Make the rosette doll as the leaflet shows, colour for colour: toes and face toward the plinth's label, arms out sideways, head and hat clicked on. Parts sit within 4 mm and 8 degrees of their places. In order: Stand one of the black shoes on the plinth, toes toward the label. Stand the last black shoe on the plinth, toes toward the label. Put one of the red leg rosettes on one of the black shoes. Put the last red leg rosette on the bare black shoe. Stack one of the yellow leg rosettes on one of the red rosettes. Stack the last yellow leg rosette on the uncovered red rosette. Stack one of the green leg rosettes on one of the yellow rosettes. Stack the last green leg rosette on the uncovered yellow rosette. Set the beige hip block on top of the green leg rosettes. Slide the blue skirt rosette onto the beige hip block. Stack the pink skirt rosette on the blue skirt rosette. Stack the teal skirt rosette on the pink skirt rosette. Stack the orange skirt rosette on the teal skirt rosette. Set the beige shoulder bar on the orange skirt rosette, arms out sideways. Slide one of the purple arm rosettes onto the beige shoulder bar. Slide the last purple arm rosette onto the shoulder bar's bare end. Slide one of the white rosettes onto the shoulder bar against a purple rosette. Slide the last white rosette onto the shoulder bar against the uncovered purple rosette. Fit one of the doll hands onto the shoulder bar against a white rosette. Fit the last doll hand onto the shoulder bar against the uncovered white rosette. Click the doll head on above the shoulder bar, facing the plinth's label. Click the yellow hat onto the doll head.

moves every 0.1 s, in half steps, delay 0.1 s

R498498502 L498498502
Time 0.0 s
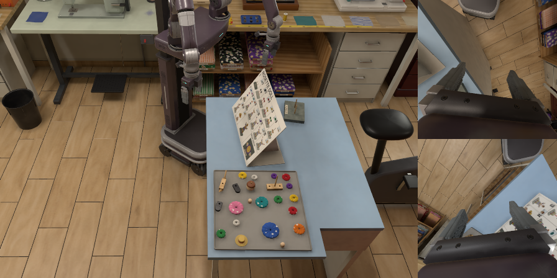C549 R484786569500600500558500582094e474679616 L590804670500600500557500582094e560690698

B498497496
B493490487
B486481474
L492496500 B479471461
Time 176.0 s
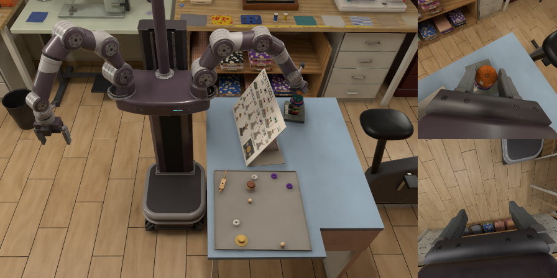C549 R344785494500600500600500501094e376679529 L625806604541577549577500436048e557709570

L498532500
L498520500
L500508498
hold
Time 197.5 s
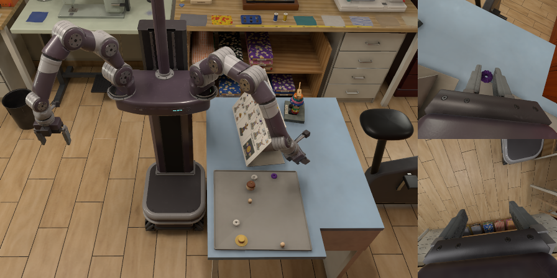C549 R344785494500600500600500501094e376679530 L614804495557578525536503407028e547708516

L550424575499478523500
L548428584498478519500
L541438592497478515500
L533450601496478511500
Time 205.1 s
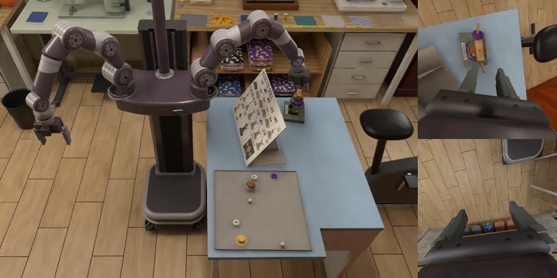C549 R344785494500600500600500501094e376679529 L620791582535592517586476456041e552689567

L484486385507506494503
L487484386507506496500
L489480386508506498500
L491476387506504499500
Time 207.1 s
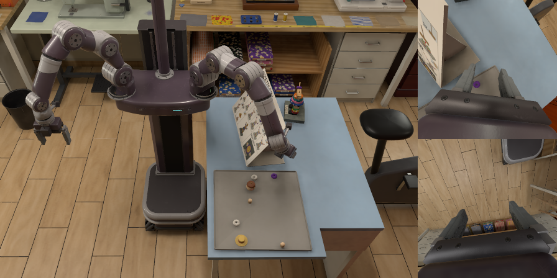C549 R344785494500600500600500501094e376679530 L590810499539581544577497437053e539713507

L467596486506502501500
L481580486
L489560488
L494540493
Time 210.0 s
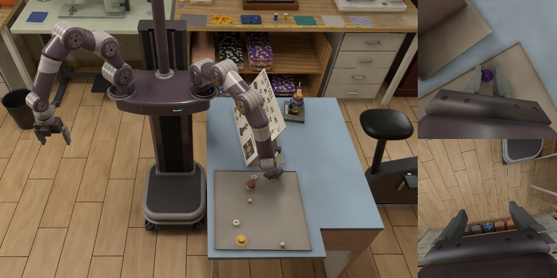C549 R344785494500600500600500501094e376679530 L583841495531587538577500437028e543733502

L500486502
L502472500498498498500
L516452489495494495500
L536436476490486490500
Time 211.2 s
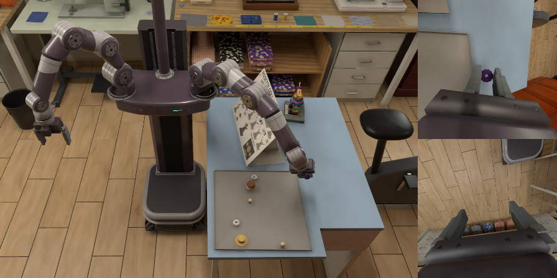C549 R344785494500600500600500501094e376679530 L615811473544587523590457489028e549727505

L544440524462438485500
L523446550465436491500
L499456576473436495500e501446545
Re502502498 L483460595477436499500e496442552
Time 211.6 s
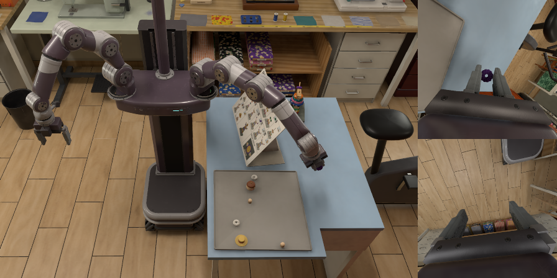C549 R344785494500600500600500501094e377679530 L621800482542588520579453540028e551718512

L471468608482436502500
L467470609484438503500
L468478611486438503500
L470478612485434499500
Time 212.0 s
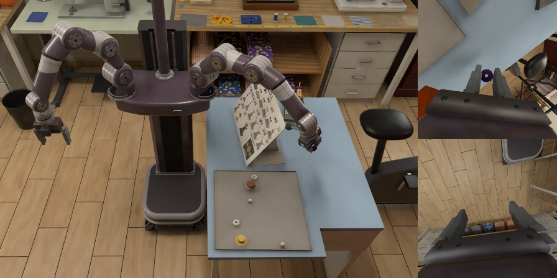C549 R344785494500600500600500501094e376679530 L615793507531592526548462579028e549705524

L476480611487430497500
L481480606487430497500
L486484603487430495500
L491486596488430492500
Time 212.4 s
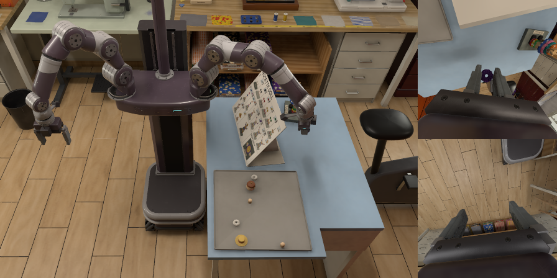C549 R344785494500600500600500501094e376679530 L612790525522593528507470595028e548698535

L494488591488430492500
L500488588488430490500
L505492583489430488500
L510494580489430486500
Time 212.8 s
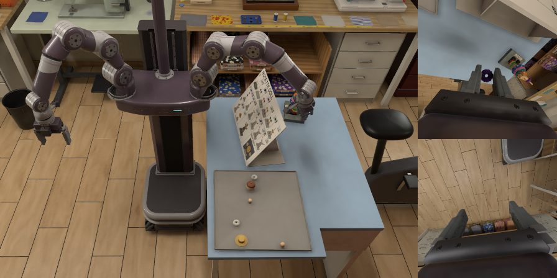C549 R344785494500600500600500501094e376679530 L612788543514595529458479588028e549696544

L512496577489428486500
L513496575489430486500
L513502575491430487500
L514512577491430487500
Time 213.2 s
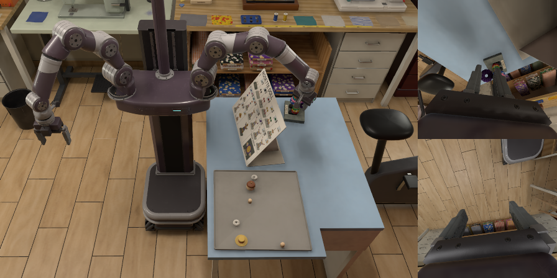C549 R344785494500600500600500501094e376679530 L615788561508596527415492551028e551697552

Re500502500 L516532576493434487500e532520536
L517548574496444489500
L516558556498462492500
L511556534499482496500
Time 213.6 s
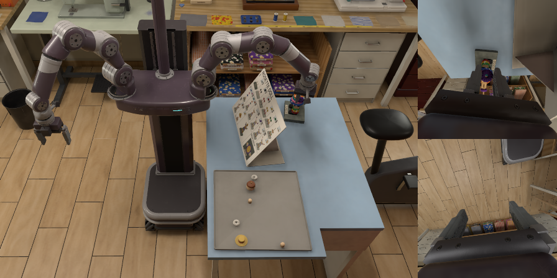C549 R344785494500600500600500501094e376680530 L618799574504596526402499518028e558703560

L506542517
L502526508500500498500
L498512502
hold
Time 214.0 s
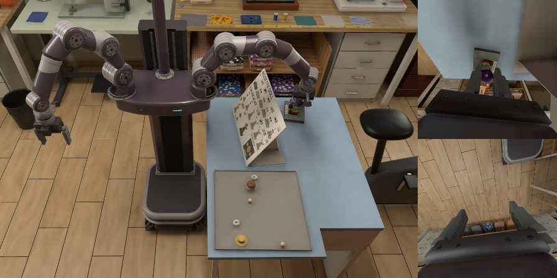C549 R344785494500600500600500501094e376679530 L619804576504597526401500517028e561707561

hold
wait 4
L498498498
hold
hold
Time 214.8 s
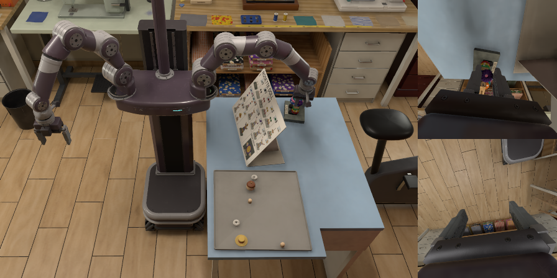C549 R344785494500600500600500501094e376679530 L619804575505597526402500518028e560707561

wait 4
L502492510
L504488520500498500500
L506482527
L506482529502496500500
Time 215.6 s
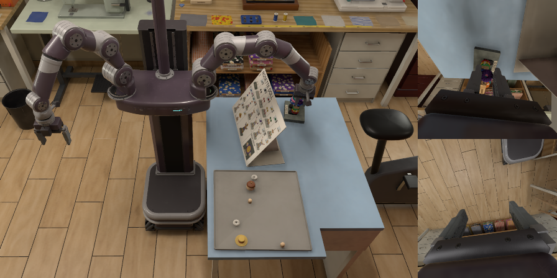C549 R344785494500600500600500501094e376679530 L619802578504597526401500517028e561706563

L505484525
L504490518
L502498512
L500504510
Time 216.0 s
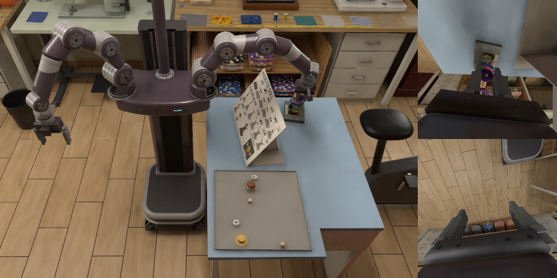C549 R344785494500600500600500501094e376679530 L620800582504596526401500515028e561706564

L500508510
L500510512
L502518520
L502526528
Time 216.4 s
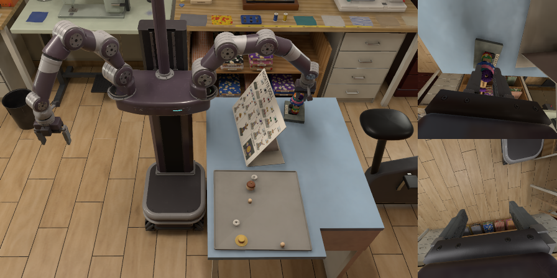C549 R344785494500600500600500501094e376679530 L621802585504596526401500515028e562708566

L502526528
L501520522
L500510512
hold
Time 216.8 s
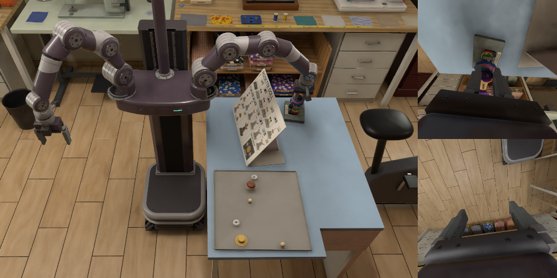C549 R344785494500600500600500501094e376679530 L622808590504596526401500515028e563712569

hold
L498498498500500500515
L498498500500500500510
hold
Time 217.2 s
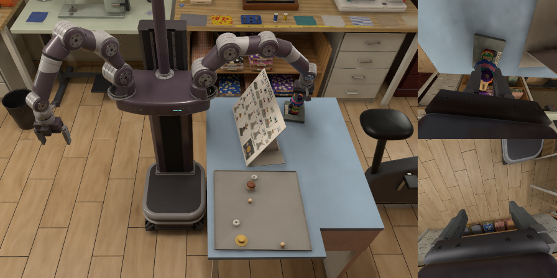C549 R344785494500600500600500501094e376679530 L621808590504596527401500515043e563712569

L499492494
L497480486
L492460471498500500500
L484442454
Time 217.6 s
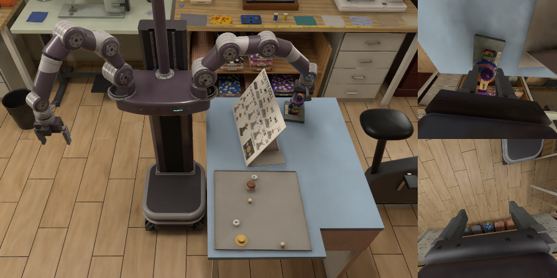C549 R344785494500600500600500501094e376679530 L621805588504596526401500515038e562709567

L475432436494502499500
L463430422488504500503
L458432413484506501500
L454436414484506501500
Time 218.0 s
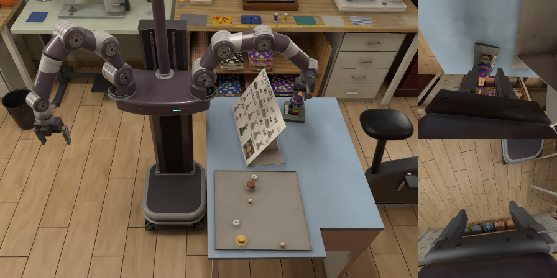C549 R344785494500600500600500501094e377679530 L616792574505598521402502517041e554697561

L453438412484506501500
L453440410482506502500
L450442408480506502500
L448444407480506502503
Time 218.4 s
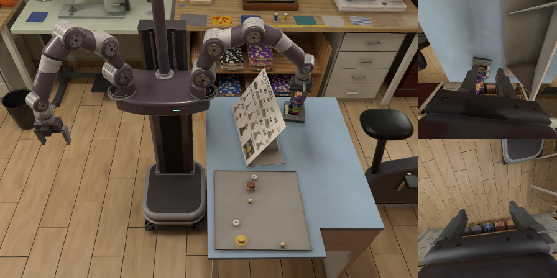C549 R344785494500600500600500501094e377679530 L607779556506599510402504522041e542686556

L448450405480508504500
Re500502500 L447456403479508506500e462464483
Re500504500 L445464399477508507500e468468482
L442474398475510509500
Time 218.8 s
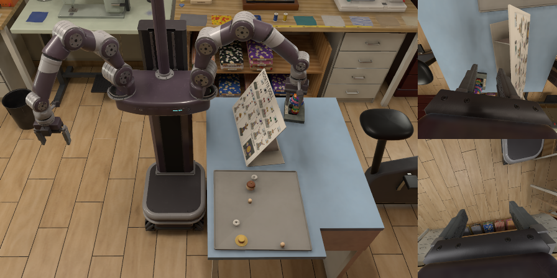C549 R344785494500600500600500501094e377680530 L596770536505600496404506526044e533679552

L440488396475510509500
L438500396474510512504
L438516398474510513500
L441530402475510515500
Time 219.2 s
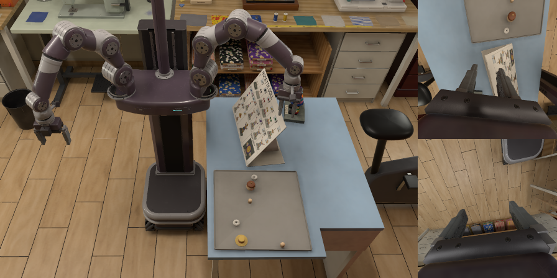C549 R344785494500600500600500501094e377680530 L584768514498598479405505532048e530678548

L442542406474510513500
L444550407476508513500
L445554411478506511500
L448560415478506511503
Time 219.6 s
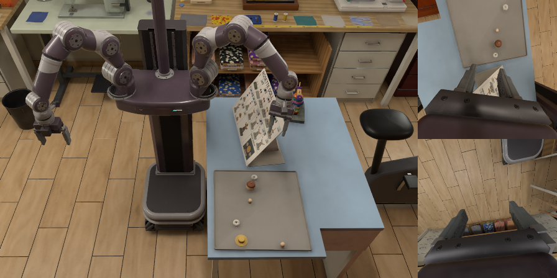C549 R344785494500600500600500501094e377680530 L572777495487593465407501537048e532683541

L448564417480506510500
L451566420480506510500
L451568422482504510500
L452570424482504510500
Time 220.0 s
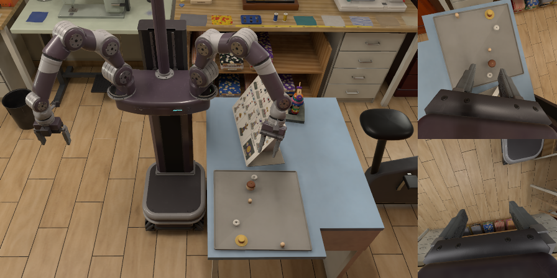C549 R344785494500600500600500501094e377680530 L562791477479586454409500541051e536693532

L452570424481504508500
L452570424481504508500
L452570426481502508500
L452570426481502508503
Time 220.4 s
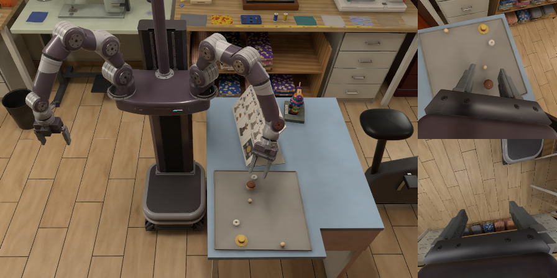C549 R344785494500600500600500501094e377680530 L552805461472579445410499544051e539707521

L452570426481504508500
L452568426481504508500
L454568426481502508500
L454566428481502508500
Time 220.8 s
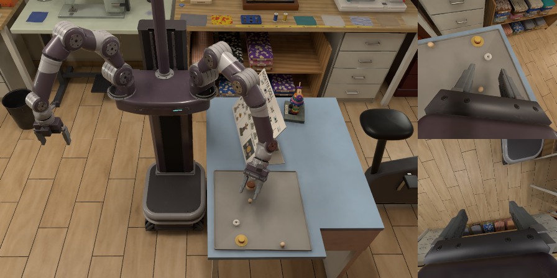C549 R344785494500600500600500501094e377680530 L541822443465569437412498547054e538725511

L460556437485500505500
L464544446489500504500
L475528460492500502500
L485516475
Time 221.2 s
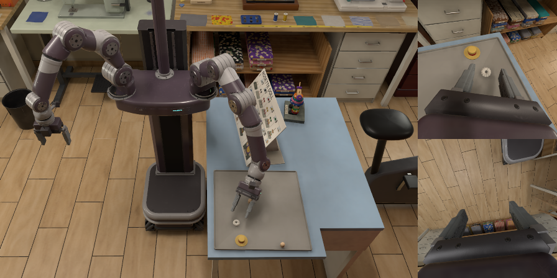C549 R344785494500600500600500501094e377680530 L534831432462563432412499548054e535739505

L491506487
hold
hold
hold
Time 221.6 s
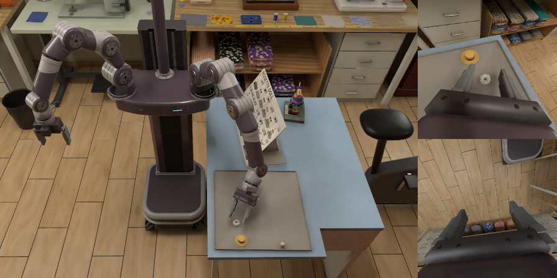C549 R344785494500600500600500501094e377680530 L533833429462562431412500548054e534741504

hold
hold
L502498502
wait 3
L499508504500500500492
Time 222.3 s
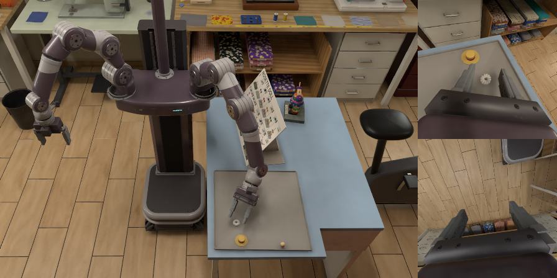C549 R344785494500600500600500501094e377680530 L533833429462562431412500548054e534741504

L499518504500500500488
L498526502
L500528502
L500522502
